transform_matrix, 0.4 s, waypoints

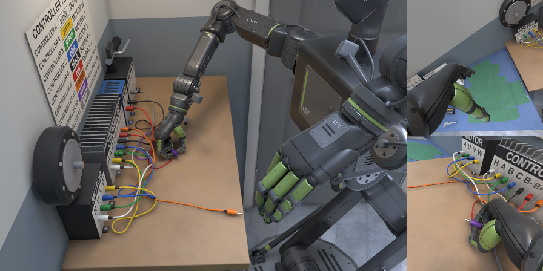R 428 -210 858, -12 40 -91, 96 29 0, 1, tips 18 34 106, 19 56 107, 6 43 70, -10 40 62, -21 39 56. L 329 333 1232, 0 0 -100, -100 0 0, 96, tips 15 12 123, 21 -106 124, 4 -106 125, -13 -107 122, -28 -104 102. Base. Camera 548 653 1634, -19 -76 -63, -97 26 -2
right matrix: -0.260 0.958 -0.120 0.428 0.869 0.286 0.404 -0.210 0.422 0.000 -0.907 0.858; gripper: 0.001; thumb: 0.018 0.034 0.106; index: 0.019 0.056 0.107; middle: 0.006 0.043 0.070; ring: -0.010 0.040 0.062; little: -0.021 0.039 0.056
left matrix: 0.001 -1.000 -0.001 0.329 -1.000 -0.001 -0.002 0.333 0.002 0.001 -1.000 1.232; gripper: 0.096; thumb: 0.015 0.012 0.123; index: 0.021 -0.106 0.124; middle: 0.004 -0.106 0.125; ring: -0.013 -0.107 0.122; little: -0.028 -0.104 0.102
base: 0.000 0.000 0.000

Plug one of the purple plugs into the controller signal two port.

right matrix: -0.259 0.958 -0.120 0.429 0.868 0.286 0.405 -0.210 0.423 0.001 -0.906 0.862; gripper: 0.000; thumb: 0.020 0.053 0.095; index: 0.023 0.038 0.095; middle: 0.006 0.043 0.065; ring: -0.010 0.040 0.058; little: -0.021 0.040 0.053
left matrix: 0.001 -1.000 0.000 0.329 -1.000 -0.001 -0.002 0.334 0.002 0.000 -1.000 1.232
base: 0.000 0.001 0.000
